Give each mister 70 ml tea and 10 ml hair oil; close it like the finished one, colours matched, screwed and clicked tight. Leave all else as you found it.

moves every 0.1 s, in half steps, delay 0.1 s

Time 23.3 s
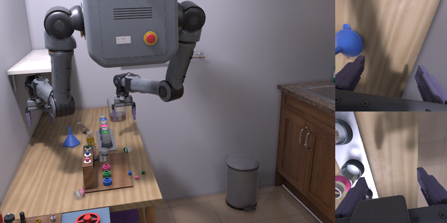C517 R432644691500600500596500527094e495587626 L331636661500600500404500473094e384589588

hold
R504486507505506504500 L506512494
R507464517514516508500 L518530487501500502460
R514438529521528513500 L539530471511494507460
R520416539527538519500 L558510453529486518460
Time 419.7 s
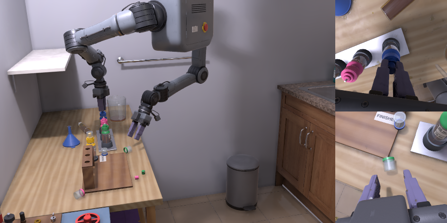C517 R446653649458583463434500575046e534592731 L399635707499600500531500595014e391532642

L500512500
L500504500
hold
hold
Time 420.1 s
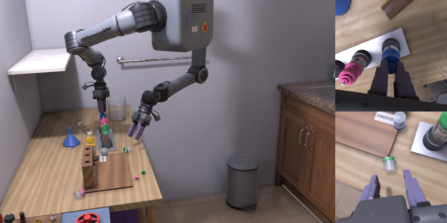C517 R446653649458583463434500575046e534592731 L400637707500600500531500595024e392533643

hold
hold
hold
hold
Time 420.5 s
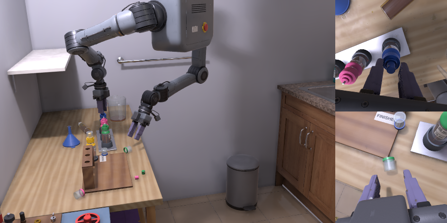C517 R446653649458583463434500575046e534592731 L400637707500600500531500595030e392533643

hold
hold
hold
hold
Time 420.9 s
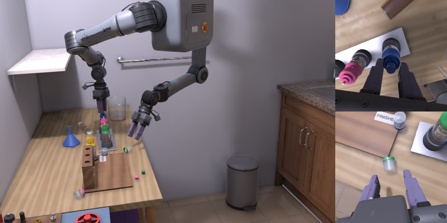C517 R446653649458583463434500575046e534592731 L400637707500600500531500595030e392533643

hold
hold
hold
hold
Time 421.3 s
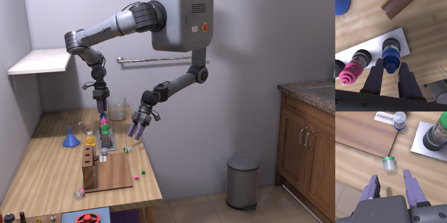C517 R446653649458583463434500575046e534592731 L400637707500600500531500595030e392533643

hold
hold
hold
hold
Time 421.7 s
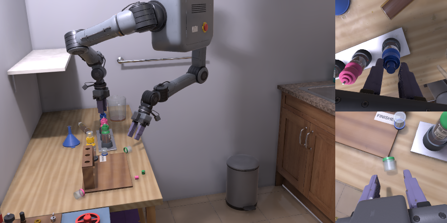C517 R446653649458583463434500575046e534592731 L400637707500600500531500595030e392533643

hold
hold
hold
hold
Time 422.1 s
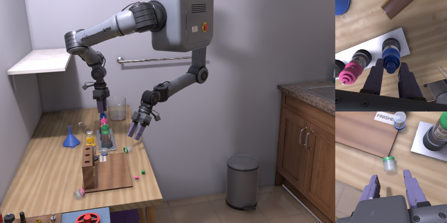C517 R446653649458583463434500575046e534592731 L400637707500600500531500595030e392533643

hold
hold
hold
hold
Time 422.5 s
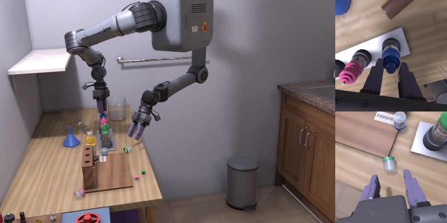C517 R446653649458583463434500575046e534592731 L400637707500600500531500595030e392533643

hold
hold
hold
hold
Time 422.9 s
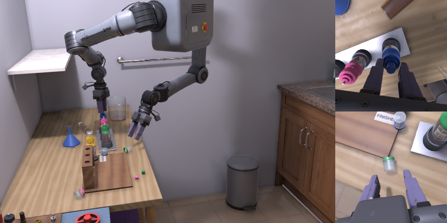C517 R446653649458583463434500575046e534592731 L400637707500600500531500595030e392533643

hold
hold
hold
hold
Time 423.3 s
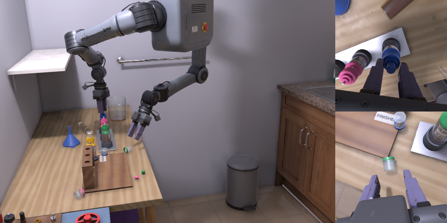C517 R446653649458583463434500575046e534592731 L400637707500600500531500595030e392533643

hold
L500476500
L502452495500496500509
L504444470500480500500
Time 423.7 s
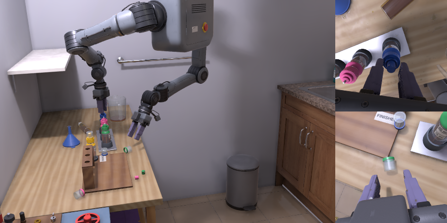C517 R446653649458583463434500575046e534592731 L400635707500600500531500595030e391532642

L510450441500460500516
L514470416500442500500e480482420
L517490401500432500500e483478413
L521506396499428498500e492494408
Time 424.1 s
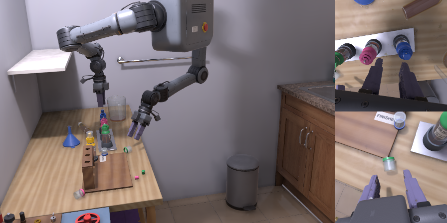C517 R446653649458583463434500575046e534592731 L402624695500600500503500600040e387528629

L521516396499428498500e501510401
L520522394500428500500e510514400
L519524395500428500500
L520526397499430498500
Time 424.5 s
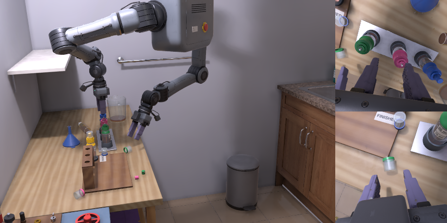C517 R446653649458583463434500575046e534592731 L407628669500600500444499583046e388529602

L521528399499430498500
L519536400500430500500
L516544403500434500500
L515550413500442500500
